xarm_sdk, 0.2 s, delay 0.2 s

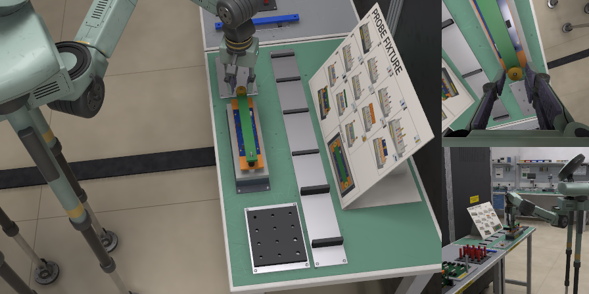R 609 -136 934, 0 0 -100, -74 67 0, 33. Camera 201 -952 1918, 23 55 -81, 89 -45 -6
arm.set_servo_cartesian([608.6, -136.4, 934.0, -179.9, 0.1, -132.4])
arm.set_gripper_position(235)

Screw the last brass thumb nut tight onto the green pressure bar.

arm.set_servo_cartesian([608.5, -135.7, 947.0, -179.9, 0.0, -111.7])
